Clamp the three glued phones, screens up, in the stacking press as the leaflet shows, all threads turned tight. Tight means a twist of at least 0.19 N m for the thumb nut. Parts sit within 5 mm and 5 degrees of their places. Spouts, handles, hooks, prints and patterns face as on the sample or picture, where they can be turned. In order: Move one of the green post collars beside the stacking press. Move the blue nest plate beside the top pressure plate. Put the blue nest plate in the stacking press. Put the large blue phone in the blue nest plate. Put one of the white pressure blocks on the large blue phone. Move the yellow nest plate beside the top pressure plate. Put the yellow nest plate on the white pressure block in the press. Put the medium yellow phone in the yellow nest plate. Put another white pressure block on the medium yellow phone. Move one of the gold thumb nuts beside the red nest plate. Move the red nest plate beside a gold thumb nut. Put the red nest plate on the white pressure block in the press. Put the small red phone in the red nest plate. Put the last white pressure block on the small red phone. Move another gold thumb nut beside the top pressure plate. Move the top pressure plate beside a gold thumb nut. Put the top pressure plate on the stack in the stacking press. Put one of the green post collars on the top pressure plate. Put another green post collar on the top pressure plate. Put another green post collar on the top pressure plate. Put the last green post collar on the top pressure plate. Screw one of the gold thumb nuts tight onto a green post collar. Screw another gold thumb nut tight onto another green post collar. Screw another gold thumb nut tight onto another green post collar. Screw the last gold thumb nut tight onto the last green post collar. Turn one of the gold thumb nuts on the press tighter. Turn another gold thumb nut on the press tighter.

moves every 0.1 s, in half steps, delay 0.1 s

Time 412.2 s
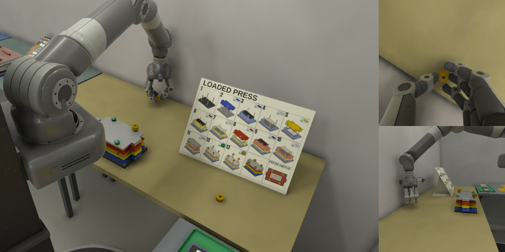C536 R477688568498600500400498492021t500481675i530513676m500526679r470513676e461563488

R498480496t500504499i500502501m500487496r500502501
R494466488500494500500t500504499i500502501m500488496r500502501
R489456478497488500500t500504499
R479458461497478500500t500503499i500502501m500490497r500502501
R471466448497472500500
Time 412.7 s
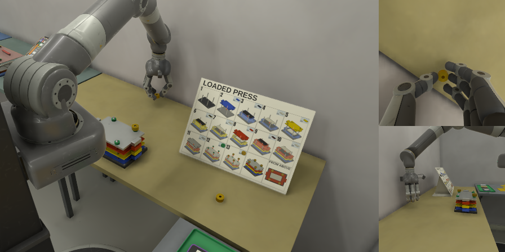C536 R475680564498600499401498485022t500479676i530516677m500524679r470515677e461553484

R466470440497468500500t500503499i500502501m500491498
R464472436496466502500r500502500
R465476434494466501500m500492498
R464476436494466501500i500501500
R463476438496466502500
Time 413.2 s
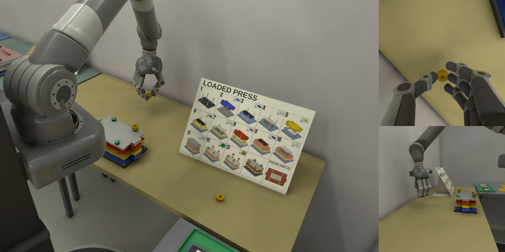C536 R465673547499600496411497455022t500478676i530518678m500524679r470518677e460536475

R464474436496466502500m500491497
R467474436496466502500t500505498r500499500
R463474438495466504500i500499499
R464476436495466504500t500506497m500491497e488460468
R464476436495466504500t500507497m500490497
